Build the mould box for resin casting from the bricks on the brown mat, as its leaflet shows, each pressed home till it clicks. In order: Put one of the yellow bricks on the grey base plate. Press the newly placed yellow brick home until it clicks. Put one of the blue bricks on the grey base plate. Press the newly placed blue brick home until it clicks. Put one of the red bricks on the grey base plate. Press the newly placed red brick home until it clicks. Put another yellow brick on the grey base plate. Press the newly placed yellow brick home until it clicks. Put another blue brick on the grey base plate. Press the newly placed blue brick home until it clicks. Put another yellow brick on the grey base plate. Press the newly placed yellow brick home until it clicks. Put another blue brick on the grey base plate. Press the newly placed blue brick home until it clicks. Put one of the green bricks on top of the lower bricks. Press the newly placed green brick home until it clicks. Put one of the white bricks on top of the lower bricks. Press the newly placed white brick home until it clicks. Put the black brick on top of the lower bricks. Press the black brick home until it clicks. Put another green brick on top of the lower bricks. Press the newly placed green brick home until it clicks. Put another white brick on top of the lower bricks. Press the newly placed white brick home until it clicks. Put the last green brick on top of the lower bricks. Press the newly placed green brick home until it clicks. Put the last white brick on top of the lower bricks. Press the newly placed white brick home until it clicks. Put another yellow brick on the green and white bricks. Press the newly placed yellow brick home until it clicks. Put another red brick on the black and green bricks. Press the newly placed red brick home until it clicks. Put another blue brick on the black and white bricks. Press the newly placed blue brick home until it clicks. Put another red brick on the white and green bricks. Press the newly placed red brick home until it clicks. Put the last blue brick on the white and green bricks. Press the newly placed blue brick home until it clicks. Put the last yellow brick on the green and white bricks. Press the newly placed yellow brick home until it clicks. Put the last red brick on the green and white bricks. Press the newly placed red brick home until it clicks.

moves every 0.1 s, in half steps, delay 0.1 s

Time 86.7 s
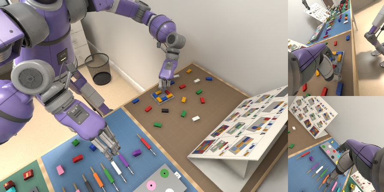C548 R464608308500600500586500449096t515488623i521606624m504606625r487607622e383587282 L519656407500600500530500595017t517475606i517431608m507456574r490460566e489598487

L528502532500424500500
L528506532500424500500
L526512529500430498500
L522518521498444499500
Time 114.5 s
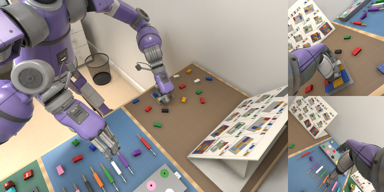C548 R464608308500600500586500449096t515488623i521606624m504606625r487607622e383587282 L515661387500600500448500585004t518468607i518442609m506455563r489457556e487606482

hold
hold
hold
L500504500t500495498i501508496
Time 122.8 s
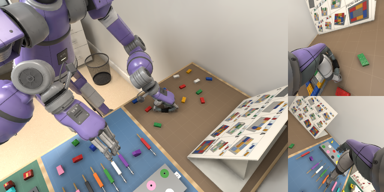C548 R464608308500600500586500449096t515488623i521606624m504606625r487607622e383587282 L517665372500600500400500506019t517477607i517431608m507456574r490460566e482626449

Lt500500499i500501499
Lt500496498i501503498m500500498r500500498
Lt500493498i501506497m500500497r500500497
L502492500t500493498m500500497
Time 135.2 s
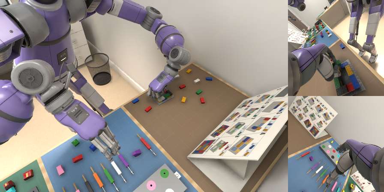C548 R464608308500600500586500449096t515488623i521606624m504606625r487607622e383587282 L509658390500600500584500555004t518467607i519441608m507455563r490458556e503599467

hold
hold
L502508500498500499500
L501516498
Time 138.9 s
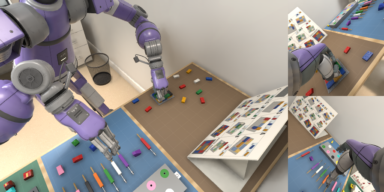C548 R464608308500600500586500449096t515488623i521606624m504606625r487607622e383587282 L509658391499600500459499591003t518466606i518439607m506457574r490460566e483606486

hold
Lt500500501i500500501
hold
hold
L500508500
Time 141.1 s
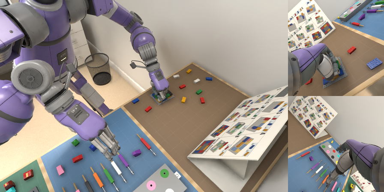C548 R464608308500600500586500449096t515488623i521606624m504606625r487607622e383587282 L510660391500600500444500583000t518461604i519444605m506456567r490460559e478611484

Lt499502501i499498502m500499499r500498499
Lt499502501m500500502r500499501
L500500502t499502502m500500503r500500502
L500490502t500505503i499495503m500501503r500501503
L503478505500502500500t500506500i499491502m500500505r500501505
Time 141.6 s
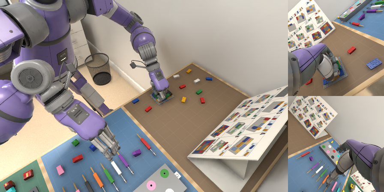C548 R464608308500600500586500449096t515488623i521606624m504606625r487607622e383587282 L510660391500600500444500583000t517464605i519442606m506456567r490459560e479611484

L518470524500506500500t500510501i499490501m500500505r500501506
L539472550500512500500t500509501m500500505
L560484578500518502500i499496500
L576494599500522502500t500502500
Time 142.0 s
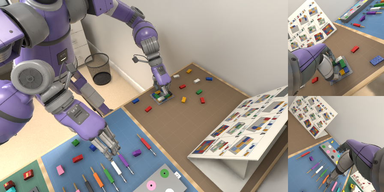C548 R464608308500600500586500449096t515488623i521606624m504606625r487607622e383587282 L515654398500600500449500586015t517474607i517432608m506457573r490460566e483598493

L584500609500522500500
L584504609500522500500
L578514598500520500500
L563524579498516500500
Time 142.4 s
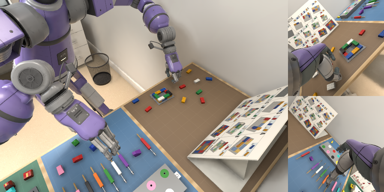C548 R464608308500600500586500449096t515488623i521606624m504606625r487607622e383587282 L532655420500600500463500593016t518475607i517431608m506457574r490460566e486579500

L545536557500512500500
L527538537500510500500
L510526514
L503510505
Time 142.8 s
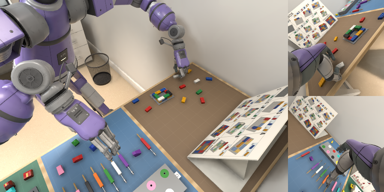C548 R464608308500600500586500449096t515488623i521606624m504606625r487607622e383587282 L540661431500600500471500596016t518475607i517431608m506457574r490460566e485583499

hold
hold
L498512500t500497500i500503500
L498522500t500495500i501505500
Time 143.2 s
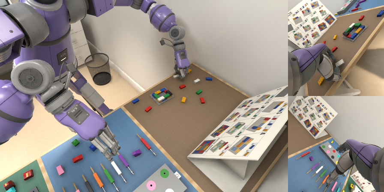C548 R464608308500600500586500449096t515488623i521606624m504606625r487607622e383587282 L541663431500600500471500596015t517475607i517431608m506457574r490460566e485584498

L498518500
Li501505500
Li500505500
Lt500499500i500505500
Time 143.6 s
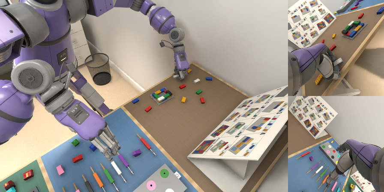C548 R464608308500600500586500449096t515488623i521606624m504606625r487607622e383587282 L540665431500600500471500596008t518470607i518438608m506457574r490460566e485586498

Lt500498500i500505500
Lt500496500i501505500
Lt500500499i500501499
L500498500t501498498i501503498m500500499r500500499
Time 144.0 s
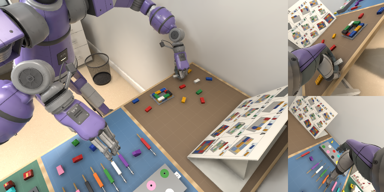C548 R464608308500600500586500449096t515488623i521606624m504606625r487607622e383587282 L540665431500600500471500596005t517469607i518441609m506457574r490460566e485586498

L502488500t501494496i501506496m500500497r500500497
L499472494500498500500t501492496i501507496
L482454478500494500500t500494497m500500497r500500497
L461446460500492500500t500493497i502509496m500500497r500500497
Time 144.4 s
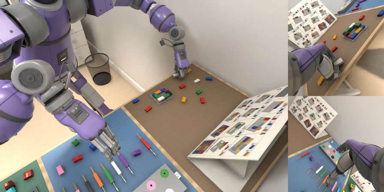C548 R464608308500600500586500449096t515488623i521606624m504606625r487607622e383587282 L539660430500600500469500595004t518468606i518441608m506457571r490460563e485581499

L438464439500486500500m500500497
L421486420500482500500m500500497r500500497
L412500410500480500500
L417502413498480500500m500500497r500499497
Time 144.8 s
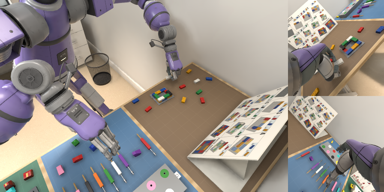C548 R464608308500600500586500449096t515488623i521606624m504606625r487607622e383587282 L527655417500600501461499592004t518468606i519441608m506457568r490460560e486578500

L425506421498480500500
L441508436500484500500m500500497r500499498
L458512455500488500500
L473512472m500499498r500499499
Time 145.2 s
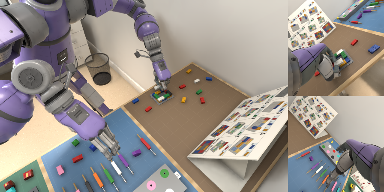C548 R464608308500600500586500449096t515488623i521606624m504606625r487607622e383587282 L512656401500600500449500586004t518467607i519441608m506457564r490459557e481598494

L486510487500498500500
hold
L500502500r499499499
hold
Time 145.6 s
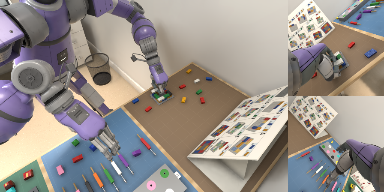C548 R464608308500600500586500449096t515488623i521606624m504606625r487607622e383587282 L510658399500600500448500585004t518467607i519441608m506456563r489457556e480601492

L500502500500498500500
L500508502501496498500
L502516501501494498500
L502516500501494498500
L503510497
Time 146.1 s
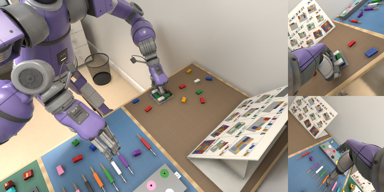C548 R464608308500600500586500449096t515488623i521606624m504606625r487607622e383587282 L510660399501600501445500583004t518467607i519441608m506456563r489457556e479603492

L501508496500500500500
L501508498
L500508500
hold
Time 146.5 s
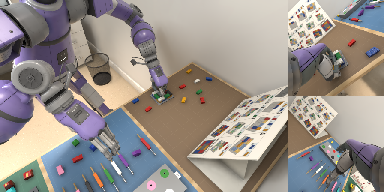C548 R464608308500600500586500449096t515488623i521606624m504606625r487607622e383587282 L510661399501600501445500583004t518467606i519441608m506456563r489457556e478604491

L500502500
L500494500
hold
hold
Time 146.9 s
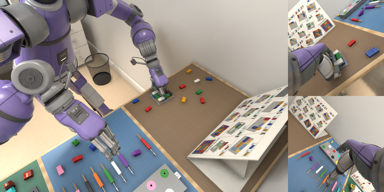C548 R464608308500600500586500449096t515488623i521606624m504606625r487607622e383587282 L510661399501600501445500583004t518467606i519441608m506456563r489457556e479604491

hold
L500502500
L500504498500498500500
L500506498
L500506500
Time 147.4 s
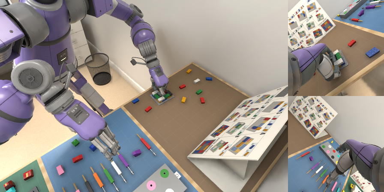C548 R464608308500600500586500449096t515488623i521606624m504606625r487607622e383587282 L510661398501600501444500583004t518467606i519441608m506456563r489457556e478605491

hold
hold
L500500500501500498500
L500496500503498497500
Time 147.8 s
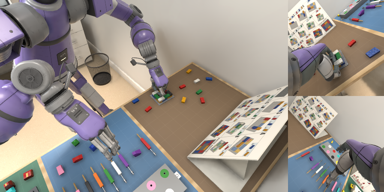C548 R464608308500600500586500449096t515488623i521606624m504606625r487607622e383587282 L510661398501600501444500583004t518467606i519441608m506456563r489457556e478605491

L500500498501498498500
L500504498
L498508500
hold
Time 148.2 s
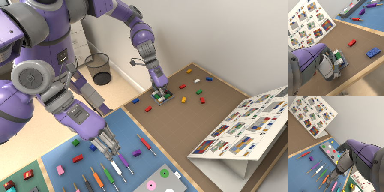C548 R464608308500600500586500449096t515488623i521606624m504606625r487607622e383587282 L510661398503600502443500582004t518467606i519441608m506456563r489457556e478606490

L500500500
L500494500
L500494500
hold
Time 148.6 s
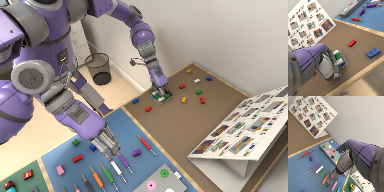C548 R464608308500600500586500449096t515488623i521606624m504606625r487607622e383587282 L510661398503600502443500582004t518467606i519441608m506456563r489457556e478606490

L500498500
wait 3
L500502500499500502500
L500504498497498505500
L500506498
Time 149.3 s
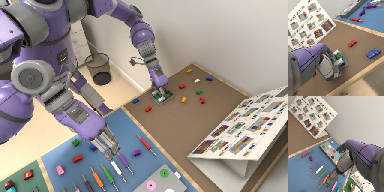C548 R464608308500600500586500449096t515488623i521606624m504606625r487607622e383587282 L510660398502600501443500582004t518467606i519441608m506456563r489457556e478605490

L500508498
L500508500
hold
L500500502
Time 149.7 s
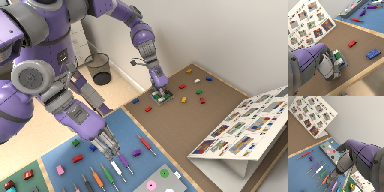C548 R464608308500600500586500449096t515488623i521606624m504606625r487607622e383587282 L510661398501600500443500582004t518467606i519441608m506456563r489457556e478606490

L500494502
L500494500
hold
Lt501494497i501509494m500499500
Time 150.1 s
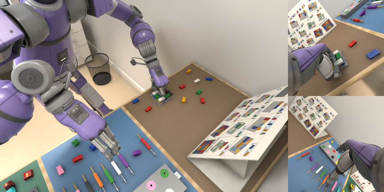C548 R464608308500600500586500449096t515488623i521606624m504606625r487607622e383587282 L510661398501600501443500582004t518467606i519441608m506456563r489457556e478605490

L500498500
hold
hold
L500504500t500495498i501507496
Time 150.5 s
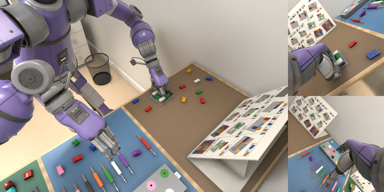C548 R464608308500600500586500449096t515488623i521606624m504606625r487607622e383587282 L510660398501600501443500582005t519468607i518441608m506455563r489457556e478605490

L500508500t500498499i501503498
Lt500501500i500499500
L500500500
L500486500t500503500i500498500
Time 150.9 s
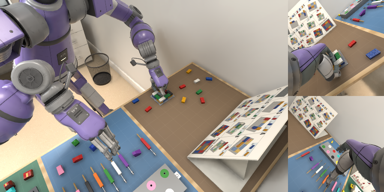C548 R464608308500600500586500449096t515488623i521606624m504606625r487607622e383587282 L510661398501600500443500582005t519468607i518441608m506455563r489457556e478606490

L500474500t500503501i500498500
L500478500t500503501i499497500
Lt499501500i499497500m500501503r500501503
Lt499499499m500502507r500501505
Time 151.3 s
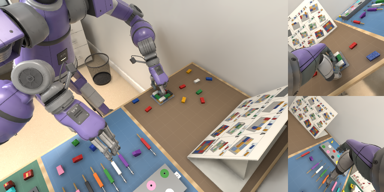C548 R464608308500600500586500449096t515488623i521606624m504606625r487607622e383587282 L510658398501600500443500582011t519472608i518437608m506455563r489457556e479604491

Lm500502507r501501505
L500500500500506500500t499496500i500503500m500501508r501502508
L497500497500542500500t499498499i500502499m500500505
L495500495500580502500t500496498i501504498m500499502r500501502
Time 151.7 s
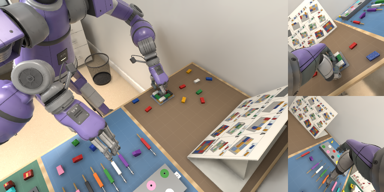C548 R464608308500600500586500449096t515488623i521606624m504606625r487607622e383587282 L510658398501600501446500584007t518469607i518437608m506457572r490460564e481602491

L497498497500598502500t500498500i500501500m500499501r500500501
L497498497498598500500t500499500i500502500
L497498495498600500500t500502501i500500501
L494498493499604502500t500501500i500501500
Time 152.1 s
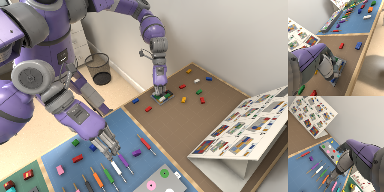C548 R464608308500600500586500449096t515488623i521606624m504606625r487607622e383587282 L509658397501600501511499599004t517467606i518439608m507456574r490460566e491595487

L494498491500606502500t501498499i501503499m500500499r500500499
L494498491500604502500t501500500i500501500m500500501r500500501
L495498495500572502500t500498499i500502499m499500500r500500499
L498500499500532502500t499500501i499499501m500500501r500500501
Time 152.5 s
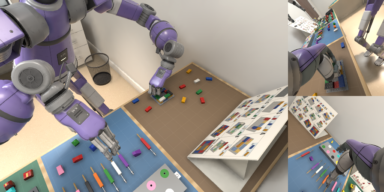C548 R464608308500600500586500449096t515488623i521606624m504606625r487607622e383587282 L508657396500600500569500572003t518467606i519441607m507456573r490460566e497600476

hold
Lt500500501
hold
L500504500
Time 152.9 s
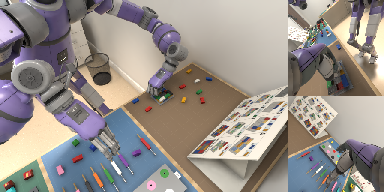C548 R464608308500600500586500449096t515488623i521606624m504606625r487607622e383587282 L508657396500600500579500562003t517466607i518440608m507456574r490460566e498601473

L500512500
L498524500
L498532500
L499534502i500499501
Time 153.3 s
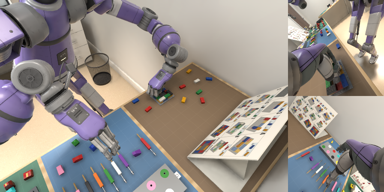C548 R464608308500600500586500449096t515488623i521606624m504606625r487607622e383587282 L508659395500600500579501562002t518466605i518441606m507456574r490460566e498602472

L499536504
L499534504502500500500i499497503
Lt500500502i499499503m500500499r500500499
L499532506t501498501i500502502m500500497r500500497
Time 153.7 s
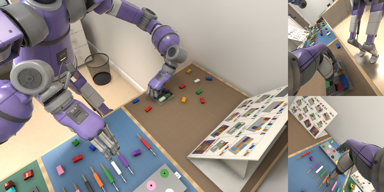C548 R464608308500600500586500449096t515488623i521606624m504606625r487607622e383587282 L508660395500600499578500562000t517464602i519441603m507456574r490460566e498602472

Lt501497501i500503502
Lm500500497r500500497
Lm500500497r500500497
L499522506m500500497r500500497
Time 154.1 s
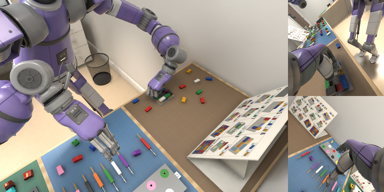C548 R464608308500600500586500449096t515488623i521606624m504606625r487607622e383587282 L507661395500600499578501562000t518461601i519443602m507456570r490460562e498603472

L501514506
L501508506m500500497r500500497
L501502504t500501503i499500503m500500497
L501502504t500502503i499499503m500500497r500499497
